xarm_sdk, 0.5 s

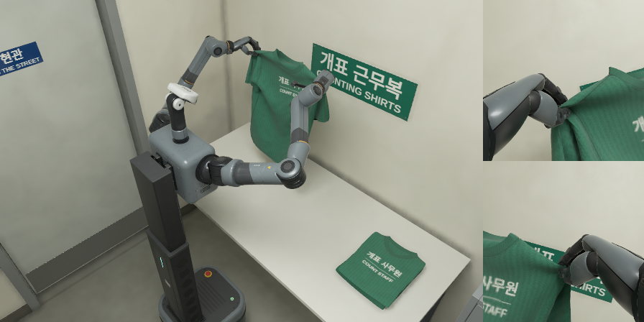R 684 -208 756, 59 45 -67, 77 -7 63, 0, tips 16 45 121, 24 56 125, 6 56 125, -13 50 121. L 683 210 756, 59 -44 -67, -77 -7 -63, 0, tips 18 -40 122, 24 -57 125, 6 -55 125, -13 -49 121. Base. Camera -599 -1173 1668, 48 58 -65, 75 -66 -4
right.set_servo_cartesian([684.2, -208.0, 755.7, 136.8, -23.0, 105.1])
right.set_gripper_position(0)
right.move_thumb(16.4, 44.8, 121.1)
right.move_index(24.3, 56.4, 125.1)
right.move_middle(5.6, 56.4, 124.6)
right.move_ring(-12.8, 49.9, 121.2)
left.set_servo_cartesian([682.6, 209.8, 756.1, -136.7, -22.5, -104.5])
left.set_gripper_position(0)
left.move_thumb(18.3, -40.1, 121.8)
left.move_index(24.3, -56.5, 125.3)
left.move_middle(5.6, -54.9, 124.8)
left.move_ring(-12.7, -49.1, 121.1)
base.move(0.0, 0.0, 0.0)

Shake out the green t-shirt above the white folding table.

right.set_servo_cartesian([682.7, -208.2, 756.6, 136.8, -23.0, 105.1])
right.set_gripper_position(2)
right.move_thumb(20.6, 65.9, 110.8)
right.move_index(23.4, 39.8, 117.5)
right.move_middle(5.6, 47.7, 120.3)
right.move_ring(-13.0, 50.7, 121.2)
left.set_servo_cartesian([681.2, 210.0, 757.0, -136.7, -22.5, -104.5])
left.move_thumb(20.9, -64.0, 110.6)
left.move_index(22.3, -37.6, 117.0)
left.move_middle(5.6, -45.2, 119.9)
left.move_ring(-12.9, -49.1, 121.1)
base.move(0.2, 0.0, 0.0)
